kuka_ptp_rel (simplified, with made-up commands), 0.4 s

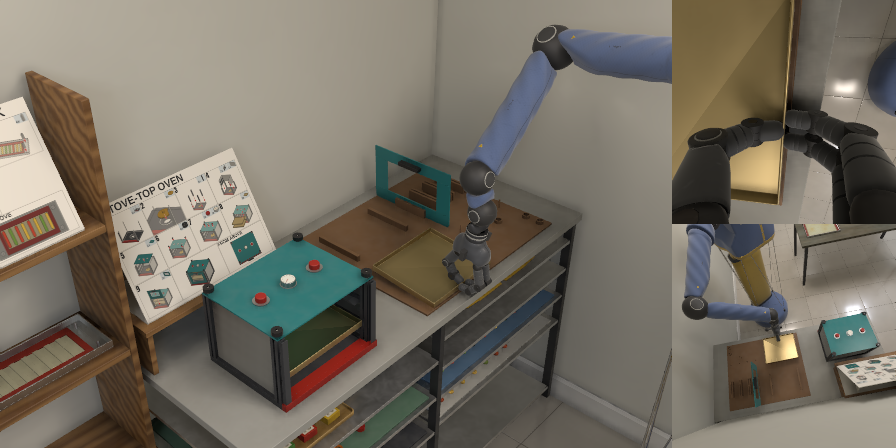R joints 80 45 -121 104 -54 -25 -3, 677 -315 13, 15 -9 -99, -84 51 -17, 0, tips 0 -11 157, 15 9 160, -15 9 159. Torso joints 902. Base. Camera 594 1622 1440, 19 -82 -54, -98 -21 -2

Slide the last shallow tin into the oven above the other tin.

PTP_REL {A1 2.11, A2 0.34, A3 -0.64, A4 1.67, A5 -1.13, A6 0.68, A7 1.38}
SET_torso({t1 -2.3})
